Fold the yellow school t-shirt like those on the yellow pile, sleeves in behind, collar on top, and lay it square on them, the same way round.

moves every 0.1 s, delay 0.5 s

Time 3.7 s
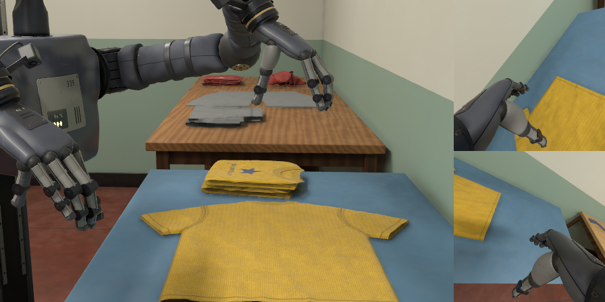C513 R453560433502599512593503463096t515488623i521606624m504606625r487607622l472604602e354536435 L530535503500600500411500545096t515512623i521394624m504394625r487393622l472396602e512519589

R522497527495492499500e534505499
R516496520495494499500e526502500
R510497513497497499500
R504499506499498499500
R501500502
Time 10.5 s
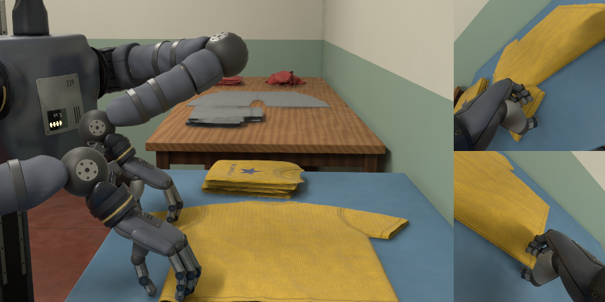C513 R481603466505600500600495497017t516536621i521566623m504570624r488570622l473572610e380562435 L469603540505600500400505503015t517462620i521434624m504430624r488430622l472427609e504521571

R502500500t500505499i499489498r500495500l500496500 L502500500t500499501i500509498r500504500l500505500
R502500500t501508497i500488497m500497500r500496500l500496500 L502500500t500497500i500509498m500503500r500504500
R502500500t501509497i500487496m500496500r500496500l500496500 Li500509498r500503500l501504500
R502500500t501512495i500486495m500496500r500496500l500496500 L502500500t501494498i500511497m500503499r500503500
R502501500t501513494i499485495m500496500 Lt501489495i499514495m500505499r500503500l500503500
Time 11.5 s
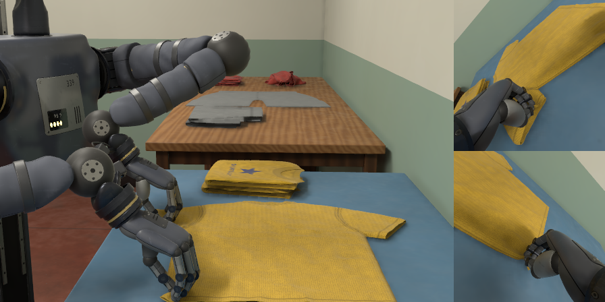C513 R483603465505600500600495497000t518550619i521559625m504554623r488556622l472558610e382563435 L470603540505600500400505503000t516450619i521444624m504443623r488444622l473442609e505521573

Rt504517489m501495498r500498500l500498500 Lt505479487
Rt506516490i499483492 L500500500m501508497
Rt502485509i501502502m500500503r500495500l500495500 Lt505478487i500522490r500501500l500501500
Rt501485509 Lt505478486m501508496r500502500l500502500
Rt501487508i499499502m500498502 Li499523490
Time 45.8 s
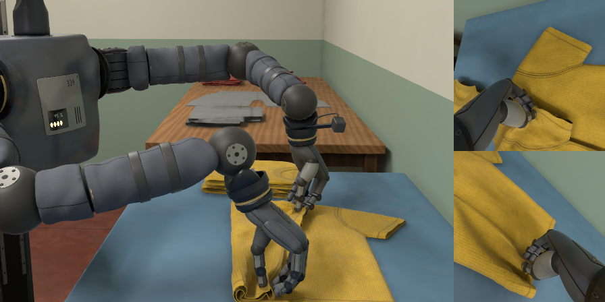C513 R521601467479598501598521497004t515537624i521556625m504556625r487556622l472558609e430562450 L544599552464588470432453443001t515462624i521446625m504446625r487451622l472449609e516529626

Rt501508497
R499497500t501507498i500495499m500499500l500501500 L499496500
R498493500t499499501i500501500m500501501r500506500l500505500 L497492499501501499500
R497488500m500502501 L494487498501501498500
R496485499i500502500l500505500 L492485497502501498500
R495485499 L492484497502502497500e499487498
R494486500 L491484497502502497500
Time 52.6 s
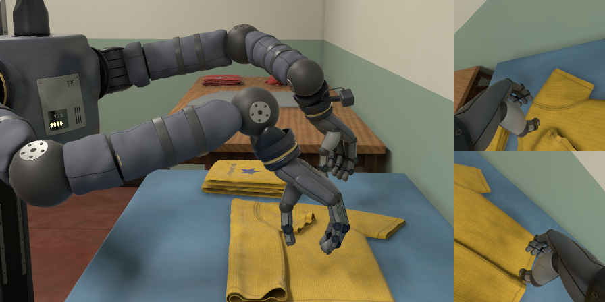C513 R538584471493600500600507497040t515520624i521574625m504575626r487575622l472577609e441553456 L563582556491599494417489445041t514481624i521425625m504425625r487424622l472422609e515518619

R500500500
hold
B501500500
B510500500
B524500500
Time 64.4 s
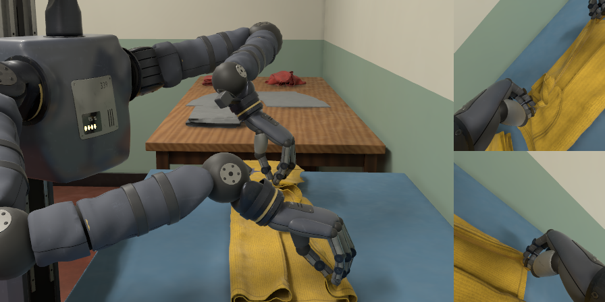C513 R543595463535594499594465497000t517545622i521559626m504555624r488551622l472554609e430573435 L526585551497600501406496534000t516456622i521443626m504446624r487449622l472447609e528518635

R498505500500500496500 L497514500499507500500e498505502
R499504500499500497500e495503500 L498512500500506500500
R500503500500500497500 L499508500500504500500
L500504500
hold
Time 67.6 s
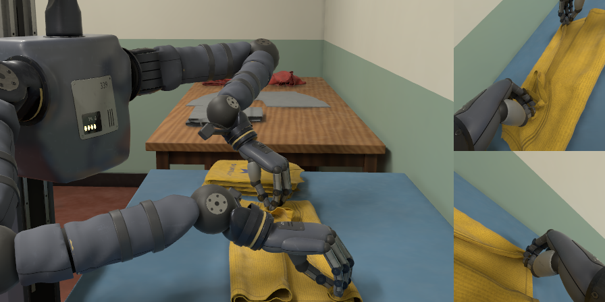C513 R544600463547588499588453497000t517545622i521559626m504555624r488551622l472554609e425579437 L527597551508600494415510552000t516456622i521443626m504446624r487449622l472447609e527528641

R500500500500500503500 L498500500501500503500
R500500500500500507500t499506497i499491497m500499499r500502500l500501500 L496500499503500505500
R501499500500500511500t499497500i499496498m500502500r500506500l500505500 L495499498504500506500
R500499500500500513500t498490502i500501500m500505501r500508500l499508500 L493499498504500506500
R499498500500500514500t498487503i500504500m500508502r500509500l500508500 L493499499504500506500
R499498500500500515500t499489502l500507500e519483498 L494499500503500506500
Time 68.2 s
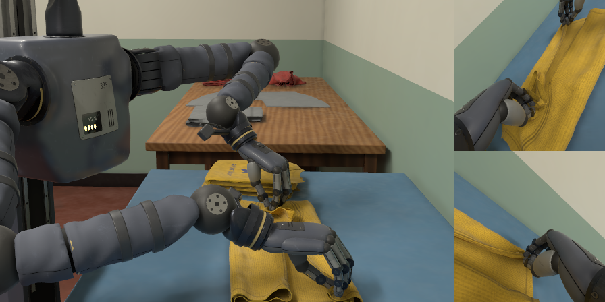C513 R544600463544590499590456497000t517545622i521559626m504555624r488551622l472554609e425578437 L526598551506600496415508552000t516456622i521443626m504446624r487449622l472447609e527528640

R500498500500500515500t500492501i500505500m500505500r500506500l501506500 L495499500502500505500t500493498i500507498m500501500r500498500l500498500
R499499500500500515500t500497500r500503500 L496500500502500503500t499503501i500501499m500497501r500494500l500494500
R498498500501500515500t500496500i500504500m500504500r500505500l500505500 L497500501502500502500t499509502i500497500m500494501r500492500l499492500
R498498500501500515500i500503500 L498499501502499502500t499510502r500493500l501494500
R498498501500500513500 L498499501501499502500t500511501i500494500m500494500r500493500l500493500e500496497
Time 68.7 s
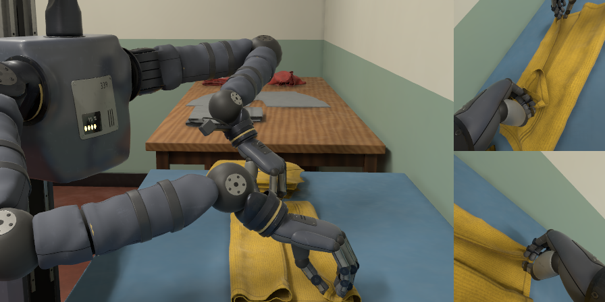C513 R543600463520598499598480497015t515532625i521562625m504562626r488562622l472564609e434571436 L522597551495600502415495552000t516456622i521443626m504446624r487449622l472447609e528525637

R497498501500500512500 L497499501501499502500t500505500i500497500m500497500r500496500l501496500e501495500
R496499500500500510500 L497499502501499502500t500506500i500495500m500495500r500494500l500494500e500496500
R495499499500500508500 L497499501501499502500t500503500r500496500
R494499500500500508500 L497499501501499502500t500505500i500495500m500495500r500495500l500495500
R494498500500500507500 L497498501501499501500
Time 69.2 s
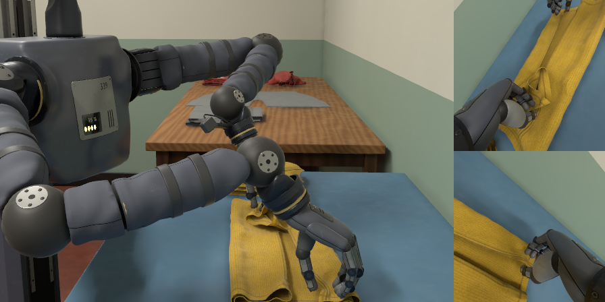C513 R541599463495600500600505497024t515528625i521566625m504566625r487567622l472569609e444564438 L521597551492600505415490551011t515466625i521440625m504440625r487440622l472439609e529524636

R493499500500500507500 L496496501501498501500t500505500i500495500m500495500r500495500l500495500
R493499500500500506500 L494494501501498502500i500497500m500497500r500497500
R494498500500500504500 L494492500501498502500t500505500i500495500m500495500r500495500l500495500
R494498500t500497500i500503500m500503500r500502500l500502500 L494490500500497502500i500497500
R494495499500497500500 L495489500500496501500
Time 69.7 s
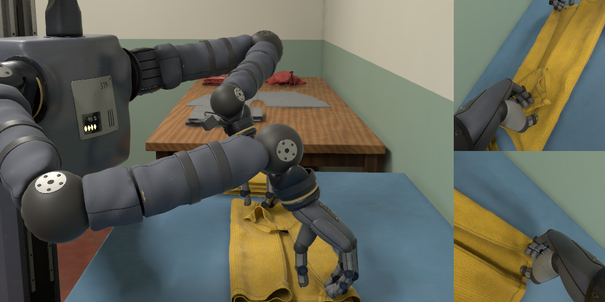C513 R537598463478597501597522497024t515527625i521566625m504567626r487567622l472570609e449560440 L519596552488599507414486549025t515473624i521433625m504433625r487433622l472431609e529523635

R495492499500494498500t500497500i500503500r500503500l500503500 L497489501501496500500
R495488497500491496500t500496500i500503500m500503500r500504500l500504500 L500489499501495500500
R495486496501488495500i500503500m500503500 L504489496500494499500
R495486497501486495500t500495500i500504500m500505500r500504500l500504500 L508489494499493498500
R494487498501486495500t500497500m500503500 L512489492499492498500
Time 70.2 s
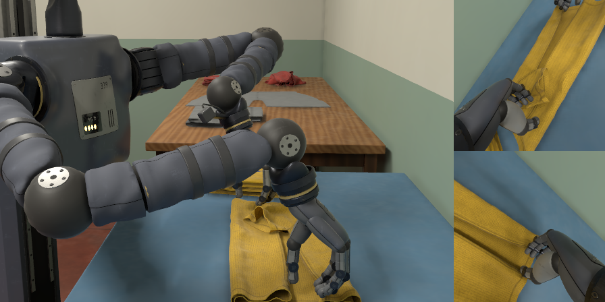C513 R534597463473596500596527500029t515525625i521569625m504569626r487569622l472571609e449559439 L516591552485599507412483544036t515478624i521428625m504428625r487427622l472425609e529520634

R492488499501486495500t500495500i500505500m500505500r500505500l500505500 L515490491499491497500
R491490499502486495500 L515491490499491496500
R489491500503485496500 L515492490499492496500e502492487
R488491501503484496500 L514494490499492497500
R487491500502484496500e486497492 L513496491499492497500
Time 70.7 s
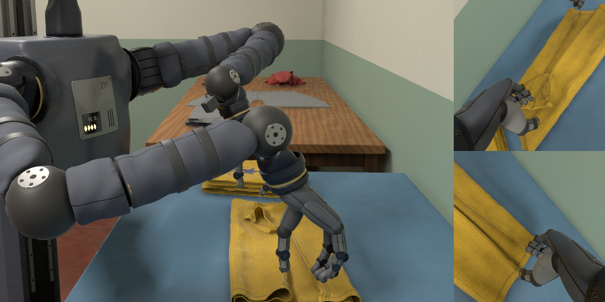C513 R532590461482598496596518520039t515520625i521573625m504574626r487574622l472576609e444558435 L519586550486599505407485534036t515478624i521428625m504427625r487427622l472425609e529517631

R486492500502484496500 L513497492499492497500
R486492500503484496500 L513498491500493496500
R486493500503484497500 L513498491500493496500
R488494500502486498500 L512499491500494497500
R489495500502488498500 L511499493500494497500
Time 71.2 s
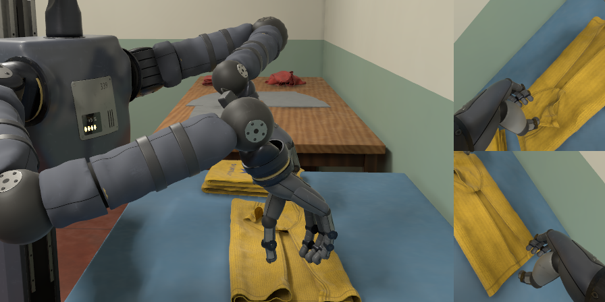C513 R526585461492600496587509548046t515517625i521577625m504577626r487578622l472580609e437558431 L527582544492600501402492519036t515478624i521428625m504427625r487427622l472425609e531514624

R491497500502491498500 L509499495499495497500
R493498500501493499500 L506499496499497498500
L504499498
L501500499
hold
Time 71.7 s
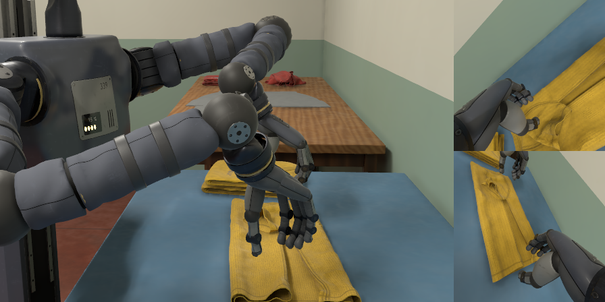C513 R519582462499600499571502570046t515517625i521577625m504577626r487578622l472580609e432558429 L534581540498600500400498506036t515478624i521428625m504427625r487427622l472425609e532513617

hold
R499500500501499500500 L499504505500497502500
R499500500501497500500 L497509509500493506500
R499501500500496500500 L496513512500491508500
R498501500500496500500 L495515512499490509500e500506507
R498501499501495499500 L494516512499490509500
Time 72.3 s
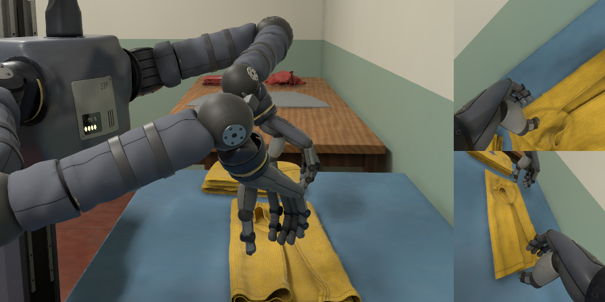C513 R518581462500600500567500574046t515517625i521577625m504577626r487578622l472580609e431558429 L536581538500600500400500503036t515478624i521428625m504427625r487427622l472425609e532514615

R497501499501494499500 L493515511499490509500
R497501500501494500500 L493514508499492508500
R498501500501493500500 L493512505499493507500
R498502499501493500500 L492510502499495506500
R497502499501493500500 L492508499499496505500
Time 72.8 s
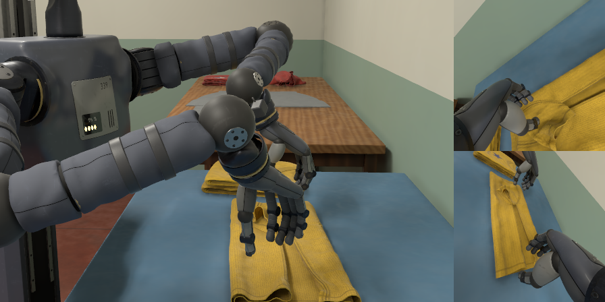C513 R517582461500600501561499579046t515517625i521577625m504577626r487578622l472580609e431559429 L533588544486599498402486487036t515478624i521428625m504427625r487427622l472425609e533517619

R496502500501493500500 L492507496499497503500
R497502499501492499500 L492506495499498503500
R497502499502492499500 L491505494499499503500
R496502500501492500500 L490504494500499502500
R496502500501492500500 L489502493500499501500
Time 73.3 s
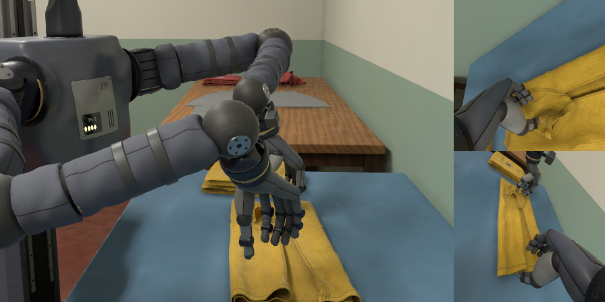C513 R515582461500600503550497586046t515517625i521577625m504577626r487578622l472580609e432559430 L529594546474596493407473476036t515478624i521428625m504427625r487427622l472425609e533522620

R497502499501492500500 L488500493499500501500
R497502499501492500500 L487500493499500502500
R497502500501492499500 L486500492
R497502500501492499500 L485500491500500501500e501496484
R496502499501492500500 L485500491500500501500e501497485
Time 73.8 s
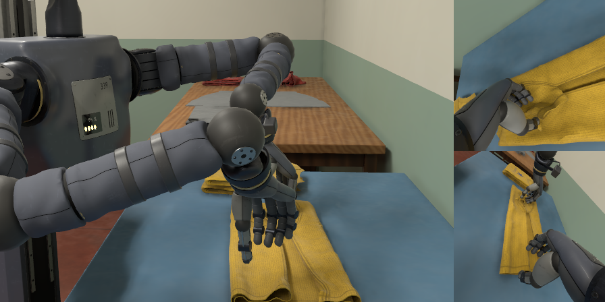C513 R514583461501600505538495592046t515517625i521577625m504577626r487578622l472580609e433560430 L524597543470595492409469474036t515478624i521428625m504427625r487427622l472425609e534524616

R496501499501493500500 L487500491
R497501500501493500500 L488500491500500501500
R498502500501493500500 L491500490
R498502500501494500500 L494499489
R498501499501495500500 L498496489500502499500
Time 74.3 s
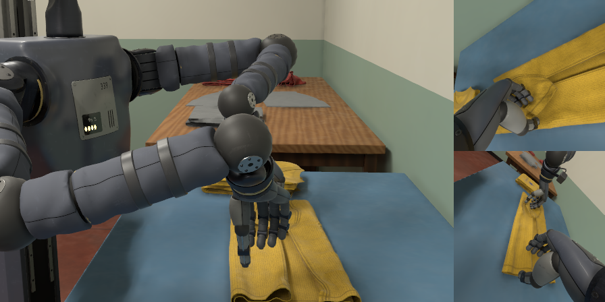C513 R512585461501600507524493597046t515517625i521577625m504577626r487578622l472580609e435560431 L517597539468594491409467474036t515478624i521428625m504427625r487427622l472425609e535523610

R498501499501495500500 L500492488500505497500
R498501500500495500500 L500487487501508496500
R498501500500496499500 L500484487501510495500
L501485489501509494500
R499500500501498500500 L501489492501507495500
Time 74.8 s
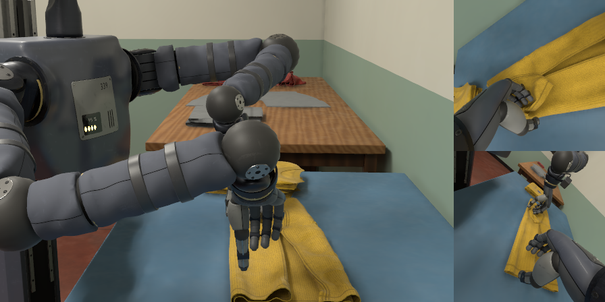C513 R511585461500600509511491599046t515517625i521577625m504577626r487578622l472580609e437561432 L512596534467594491410466474036t515478624i521428625m504427625r487427622l472425609e535523602

L500494496
L500498499
hold
hold
L503498496500504499500t500503500i500497500m500498500r500498500l500497500
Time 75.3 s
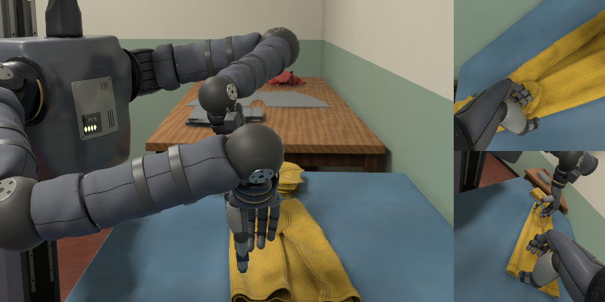C513 R510586461500599511504489599046t515517625i521577625m504577626r487578622l472580609e437561433 L512589527475597497404475488036t515478624i521428625m504427625r487427622l472425609e534518596

L507496492499508498500t500504500i500496500m500497500r500496500l500496500
L509494489499511498500t500505500i500495500m500496500r500496500l500495500
L510494487499512498500i500497500e499495499
L511493485499513498500e499495499
L512493484499515497500e499496499
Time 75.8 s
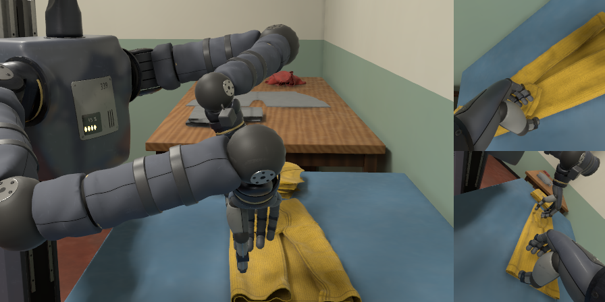C513 R510586461500599511503489599046t515517625i521577625m504577626r487578622l472580609e438561433 L513588526476597498403476491037t515479624i521427625m504427625r487427622l472425609e534518596

L514493483499516497500e499497499
L514493482499516497500
L514494480499517497500
L514494479499518497500
L514494479499518497500
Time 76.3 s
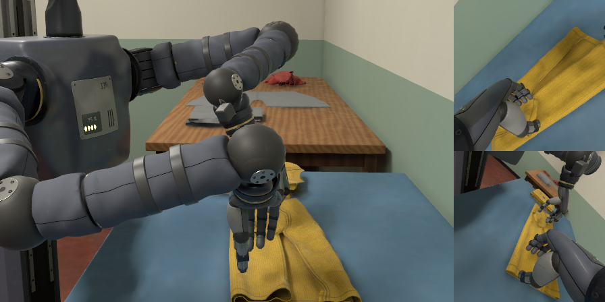C513 R510586461500599511503489599046t515517625i521577625m504577626r487578622l472580609e438561433 L519585519480598502403480515046t515484624i521423625m504423625r487423622l472420610e533516595

L514495480499518497500
L513496480499517498500
L513496480499517498500
L512497480498516498500e500503495
L510498480498515499500e499501492
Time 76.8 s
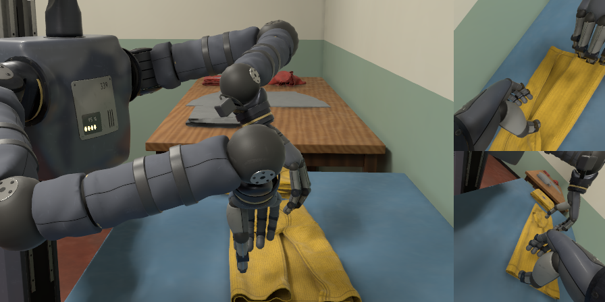C513 R510586461500599511503489599046t515517625i521577625m504577626r487578622l472580609e438561433 L527581507488599506414486549046t515484624i521423625m504423625r487423622l472420610e533516594

L509500480499515499500e499503490
L509501479499515499500e500509490
L510502478499515499500e500512489
L510503477499516499500e499511487
L509505477499516499500e498511484
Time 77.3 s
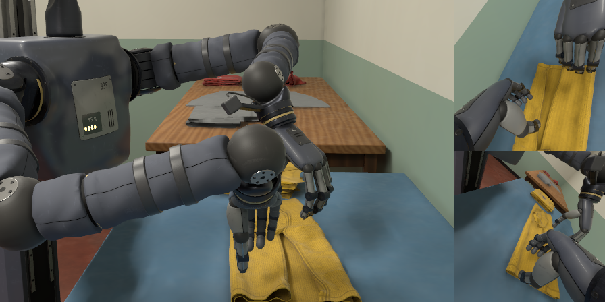C513 R510586461500599511503489599046t515517625i521577625m504577626r487578622l472580609e438561433 L533580497492599507430489571046t515484624i521423625m504423625r487423622l472420610e533517590

L509506476498516499500e497512482
L509506475498516500500
L509506475499516500500
L508507476499515499500
L507507477499515499500
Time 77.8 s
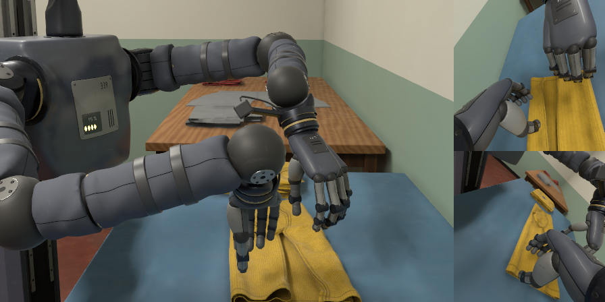C513 R510586461500599511503489599046t515517625i521577625m504577626r487578622l472580609e438561433 L539581484496600508454491588046t515484624i521423625m504423625r487423622l472420610e532523582

L507506479499514499500
L507506480498512499500
L506506483498510500500
L504506486499509500500
L503504488500508499500
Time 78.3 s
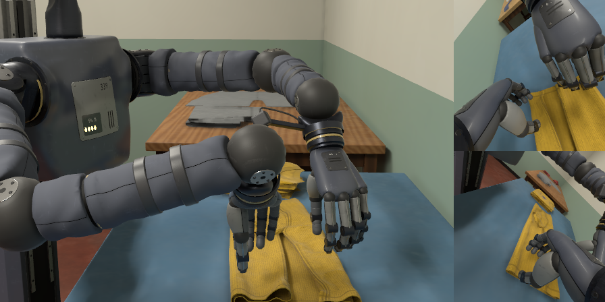C513 R510586461500599511503489599046t515517625i521577625m504577626r487578622l472580609e438561433 L544585470498600507484493599046t515484624i521423625m504423625r487423622l472420610e529531570

L502503491500505499500
L502501495499502500500
L501500499499501500500
L500500501
hold
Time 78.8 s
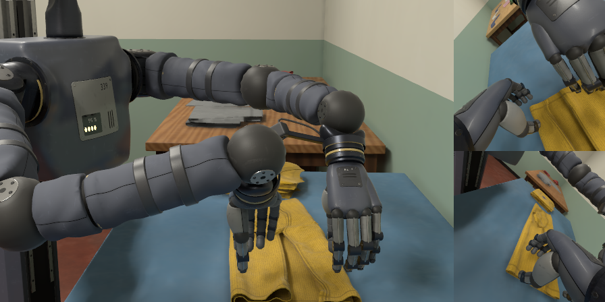C513 R510586461500599511503489599046t515517625i521577625m504577626r487578622l472580609e438561433 L546588461500600506502494600046t515484624i521423625m504423625r487423622l472420610e522537557

L500500502t500499500r500502500l500503500
L499497511500499500500t501494500i500503500m500501500
L499493522500498500500t500496500m500503500r500504500l500502500
Re500499500 L498491532499497500500t500497500i500502500m500501500l500503500e523490543
L497490538499497500500t500492498i500505499m500503499e523487549
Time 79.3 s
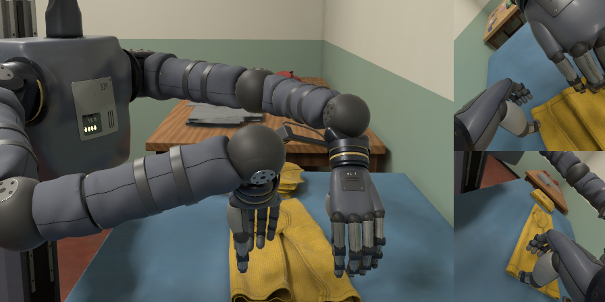C513 R510586461500599511503489599046t515517625i521577625m504577626r487578622l472580609e438561433 L546589461500600505503495600046t515484624i521423625m504423625r487423622l472420610e520538556

L496490543499496500500t500498500i500502500m500501500
L495490546499496501500t501493499i500504500m500502500
L495490549499496501500t500501500i499500500m500500501
L495490550499496500500t500503500m500501500
L495492550499496500500t500505501i500499500m500501500e503491553
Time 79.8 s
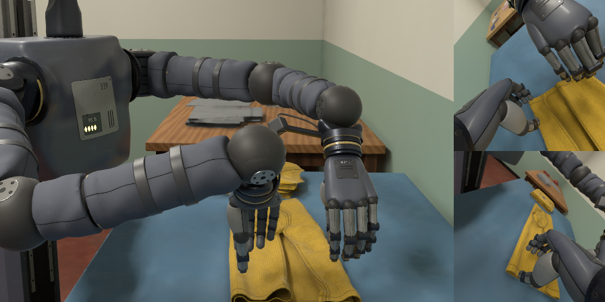C513 R510586461500599511503489599046t515517625i521577625m504577626r487578622l472580609e438561433 L545585476500600504499496600034t515476624i521427625m504426625r487427622l472425609e530534573

L495493548499496501500
L495494545499496501500
L495497543500496500500
L495499541500496500500
L495501540499496500500
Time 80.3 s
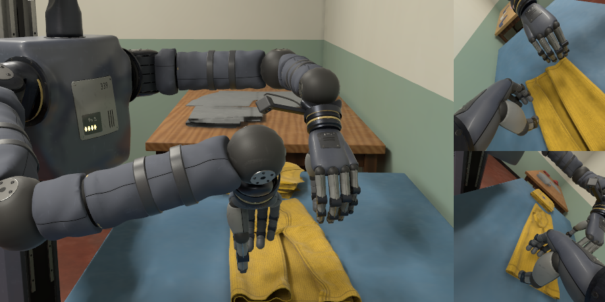C513 R510586461500599511503489599046t515517625i521577625m504577626r487578622l472580609e438561433 L543580500500600501491499600035t515477624i521428625m504427625r487427622l472425609e536530603

L495503540499496500500
L494504541499495500500e484501542
L494505541499495500500e481499542
L493505541499495500500
L494506540499495500500
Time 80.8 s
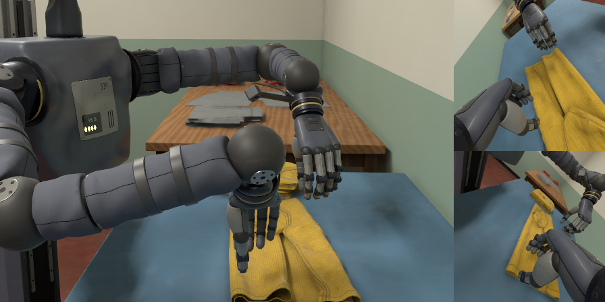C513 R510586461500599511503489599046t515517625i521577625m504577626r487578622l472580609e438561433 L541579523501600499483501599036t515479624i521428625m504427625r487427622l472425609e532530627

L494507539499496500500
L494507536499496500500
L494507533499496500500
L495506529499497500500
L496505525499497500500
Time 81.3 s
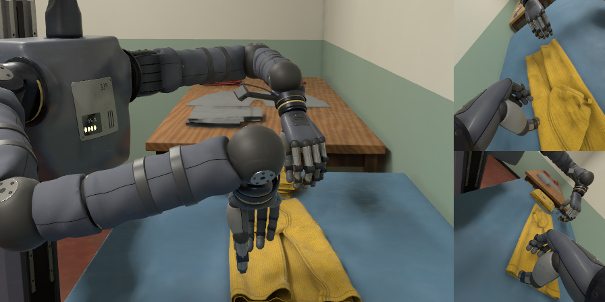C513 R510586461500599511503489599046t515517625i521577625m504577626r487578622l472580609e438561433 L538582547501600496473505596036t515479624i521428625m504427625r487427622l472425609e521531650

L497505519
L498504513500498500500
L498502506
L499501502
hold
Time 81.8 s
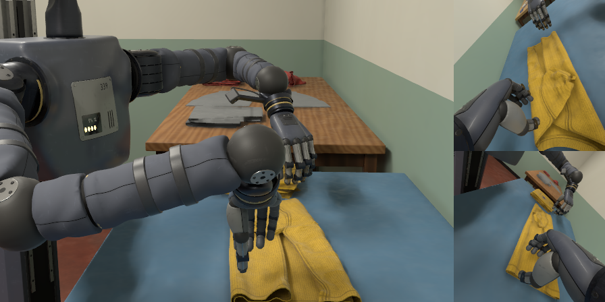C513 R510586461500599511503489599046t515517625i521577625m504577626r487578622l472580609e438561433 L535585562502600493467507594036t515479624i521428625m504427625r487427622l472425609e507534666

hold
L500504499501497500500
L500509497501495501500
L499513496502493501500
L499514496502493501500
L498513496501494500500
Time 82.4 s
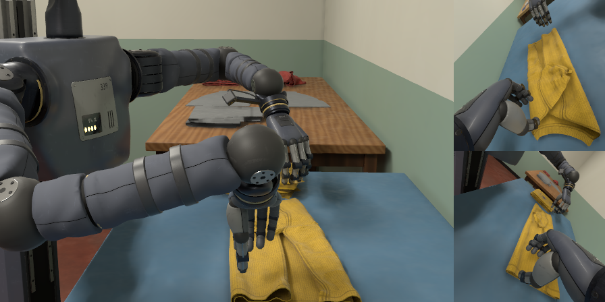C513 R510586461500599511503489599046t515517625i521577625m504577626r487578622l472580609e438561433 L534586566502600493465507594036t515479624i521428625m504427625r487427622l472425609e504534669

L498512497501495500500
L499511499
L500510500
L500508500
L500507500
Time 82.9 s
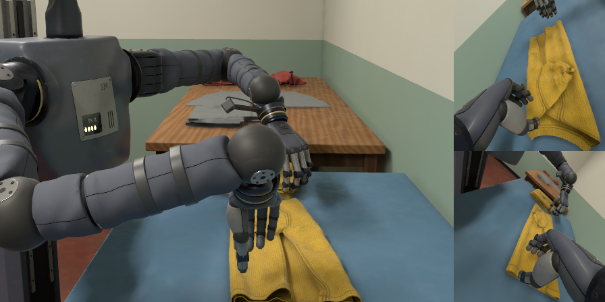C513 R510586461500599511503489599046t515517625i521577625m504577626r487578622l472580609e438561433 L534593564502600496455504589036t515479624i521428625m504427625r487427622l472425609e507536666

L500507500
L500506500
L500504500
L500503500t500498500i500502500m500503500r500503500l500503500
L500501500499500499500t500495499m500501500r500506500l500506500
